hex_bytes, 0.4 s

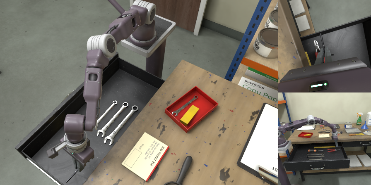R -215 863 302, -11 98 -15, -79 0 61, 6. Camera 972, 0 80 59, 100 0 0

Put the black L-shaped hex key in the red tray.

80C7FD732800800800FFF
